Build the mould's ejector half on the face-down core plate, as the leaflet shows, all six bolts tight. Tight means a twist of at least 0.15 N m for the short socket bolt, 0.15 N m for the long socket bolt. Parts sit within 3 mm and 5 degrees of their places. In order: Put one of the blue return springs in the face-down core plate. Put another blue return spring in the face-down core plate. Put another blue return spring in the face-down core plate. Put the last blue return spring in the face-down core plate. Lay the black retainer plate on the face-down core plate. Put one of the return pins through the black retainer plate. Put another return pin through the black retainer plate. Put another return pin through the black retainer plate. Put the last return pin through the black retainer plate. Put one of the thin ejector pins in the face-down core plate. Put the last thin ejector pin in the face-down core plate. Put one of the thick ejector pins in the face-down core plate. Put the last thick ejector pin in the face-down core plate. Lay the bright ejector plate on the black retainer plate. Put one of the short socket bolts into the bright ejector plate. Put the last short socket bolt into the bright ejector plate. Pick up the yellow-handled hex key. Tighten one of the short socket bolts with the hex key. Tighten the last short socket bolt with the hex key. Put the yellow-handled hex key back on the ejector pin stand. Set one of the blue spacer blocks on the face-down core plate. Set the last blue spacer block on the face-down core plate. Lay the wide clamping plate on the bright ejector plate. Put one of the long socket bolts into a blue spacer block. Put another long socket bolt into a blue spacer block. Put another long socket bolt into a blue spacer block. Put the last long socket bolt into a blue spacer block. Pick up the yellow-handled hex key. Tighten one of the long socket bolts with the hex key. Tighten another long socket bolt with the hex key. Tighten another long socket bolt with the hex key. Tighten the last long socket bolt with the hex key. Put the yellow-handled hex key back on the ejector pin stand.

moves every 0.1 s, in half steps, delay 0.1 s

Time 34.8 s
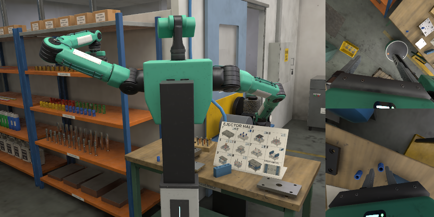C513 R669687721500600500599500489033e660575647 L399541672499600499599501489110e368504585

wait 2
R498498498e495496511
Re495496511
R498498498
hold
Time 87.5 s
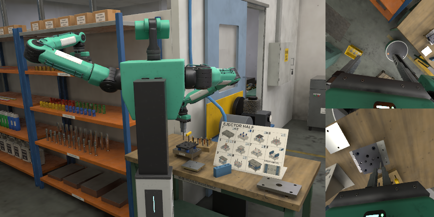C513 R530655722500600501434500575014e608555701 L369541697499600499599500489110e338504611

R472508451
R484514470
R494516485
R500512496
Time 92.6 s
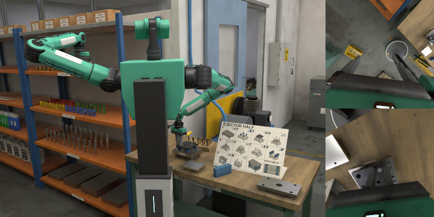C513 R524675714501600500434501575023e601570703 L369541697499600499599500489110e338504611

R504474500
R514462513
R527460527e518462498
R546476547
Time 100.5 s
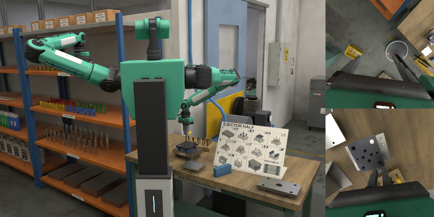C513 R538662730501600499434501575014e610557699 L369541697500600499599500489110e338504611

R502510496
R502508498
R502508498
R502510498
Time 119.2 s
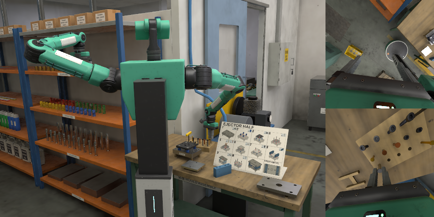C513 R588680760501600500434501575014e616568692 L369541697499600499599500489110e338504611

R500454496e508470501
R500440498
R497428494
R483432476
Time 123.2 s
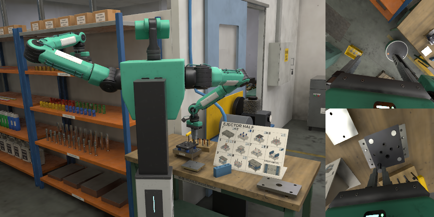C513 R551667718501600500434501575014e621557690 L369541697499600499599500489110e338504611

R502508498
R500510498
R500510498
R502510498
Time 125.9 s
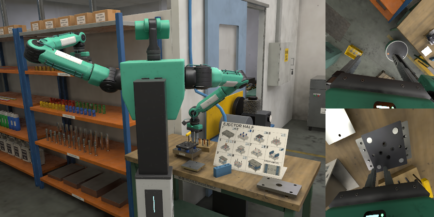C513 R552671720500600500434500575023e620559690 L369541697500600499599500489110e338504611

R557502556
R564510565
R568510569
R566510567
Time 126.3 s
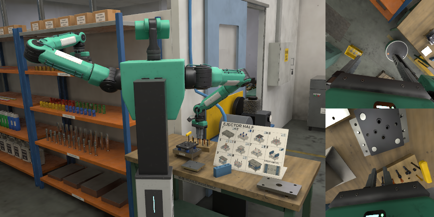C513 R564669731500600500434500575020e623557688 L369541697499600499599500489110e338504611

R561510561
R555508554e491504509
R545508545
R536512536
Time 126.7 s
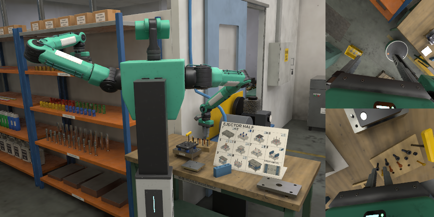C513 R577672745500600500434500575020e622558688 L369541697499600499599500489110e338504611

R529520525
R516520514
R507516505
R502510500
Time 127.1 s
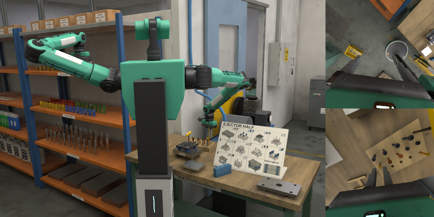C513 R583676752500600500434500575020e620562690 L369541697499600499599500489110e338504611

R502506498
hold
hold
hold
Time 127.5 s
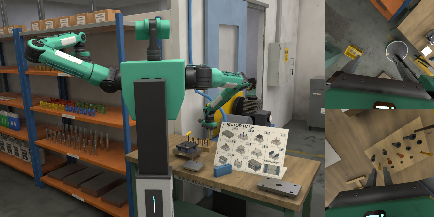C513 R584678752500600500434500575020e620563690 L369541697499600499599500489110e338504611

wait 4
R500508498
R500518498500500498500
R502520498
R502516498
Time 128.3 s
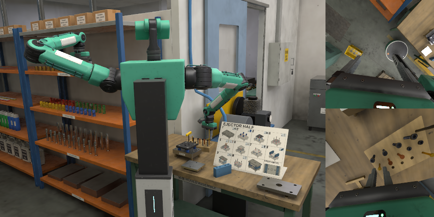C513 R583680752501600500434501575020e619564690 L369541697499600499599500489110e338504611

R500510498
hold
hold
R502498498500500500480
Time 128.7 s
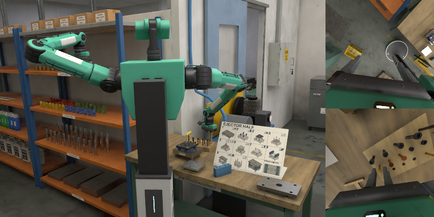C513 R583682752501600500434501575020e618566691 L369541697499600499599500489110e338504611

hold
hold
hold
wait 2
R500484498
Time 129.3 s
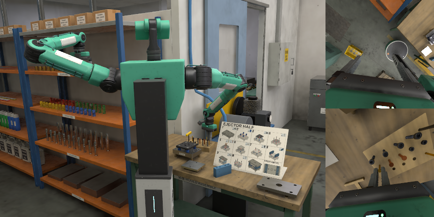C513 R584682752501600500434501575010e618566691 L369541697499600499599500489110e338504611

R500470498
R502462498
R502456496
R500440498
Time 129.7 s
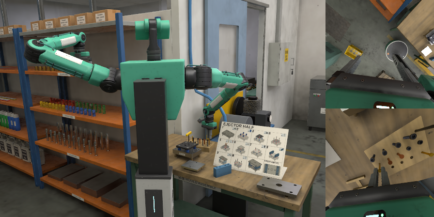C513 R584677752501600500434501575010e620562690 L369541697499600499599500489110e338504611

R495428494
R476430481e513456492
R454442465
R430464452
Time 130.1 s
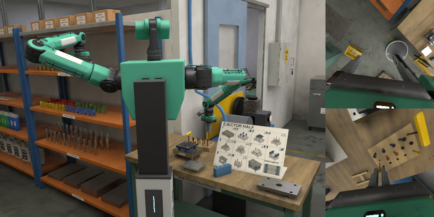C513 R581663750501600500434501575010e624554687 L369541697499600499599500489110e338504611

R417482441
R410490436
R408488436
R410488436e475496525
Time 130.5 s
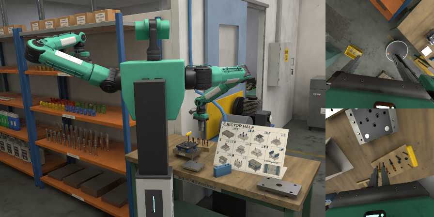C513 R564658739501600500434501575010e622551689 L369541697499600499599500489110e338504611

R412490438e465498532
R421492445
R432494452
R445498460
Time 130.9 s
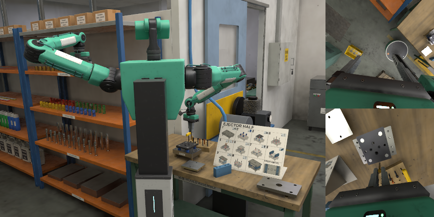C513 R545656726501600500434501575010e616550695 L369541697499600499599500489110e338504611

R458506469
R475514479
R491516489
R498512496
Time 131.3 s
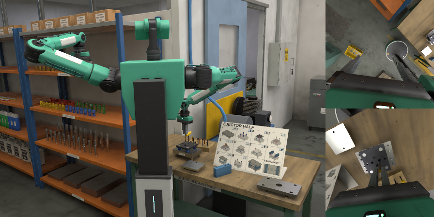C513 R535657720501600500434501575010e611553699 L369541697499600499599500489110e338504611

R500508496
hold
hold
hold
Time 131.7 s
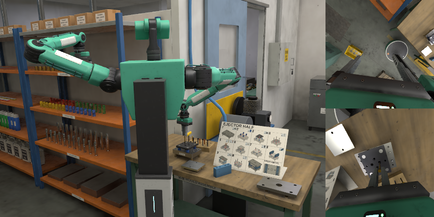C513 R534660719501600500434501575010e610555699 L369541697499600499599500489110e338504611

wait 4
R502500498
R502506498
R502510498
R502510498502500500500
R502510498
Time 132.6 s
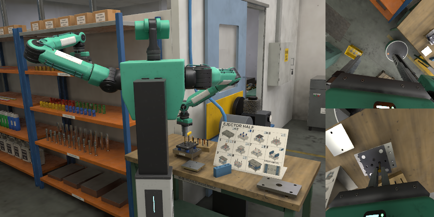C513 R534661719501600500434501575010e610556700 L369541697499600499599500489110e338504611

R502510498
R502510498
R502510498
R502510498
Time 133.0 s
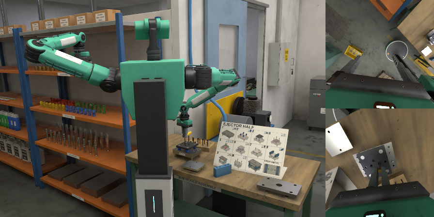C513 R534663719501600500434500575010e609557700 L369541697499600499599500489110e338504611

R502510498
R502510498
R502508500
R502510498
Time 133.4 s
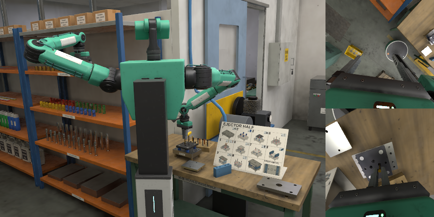C513 R534666719501600500434500575010e609559700 L369541697499600499599500489110e338504611

R502510498
R502510498
R502510498
R502510498
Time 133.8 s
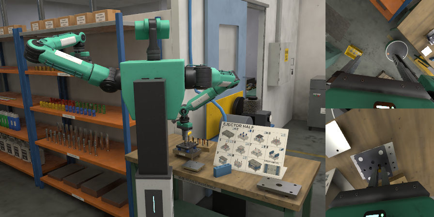C513 R534668719501600500434500575010e608561700 L369541697499600499599500489110e338504611

R502510498e496502502
R502510498e496502502
R502510498e496504502
R502510498
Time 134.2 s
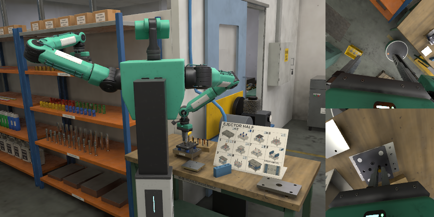C513 R534671719501600500434500575010e607562700 L369541697499600499599500489110e338504611

R502510498
R502510498
R502510498
R502510498
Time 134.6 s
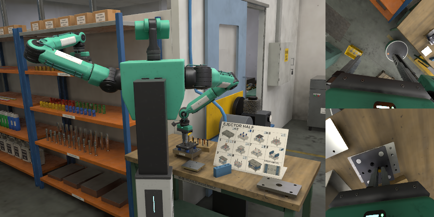C513 R535673719501600500434500575010e607563701 L369541697500600499599500489110e338504611

R502510498
R502506498
R502502500
hold
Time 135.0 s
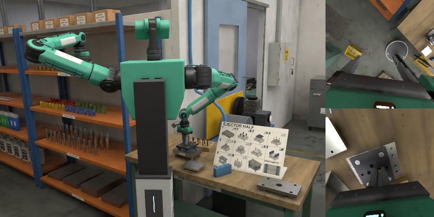C513 R535676719501600500434500575010e606565701 L369541697499600499599500489110e338504611

hold
R502500498500500500510
R502500498500500500509
R502500498
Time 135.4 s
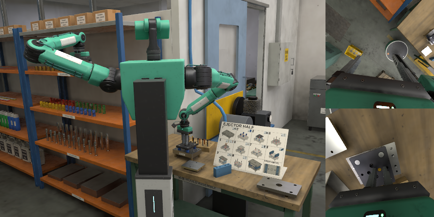C513 R535676719501600500434501575020e606565701 L369541697499600499599500489110e338504611

hold
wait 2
R502486498
R502470500
R506456513
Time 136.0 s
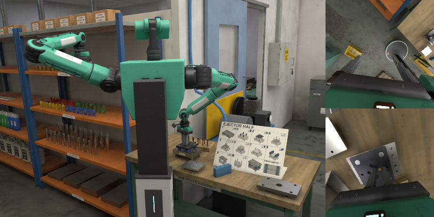C513 R535674719501600500434501575019e607563700 L369541697500600499599500489110e338504611

R514450533
R523464560
R530486581e498480504
R533494595
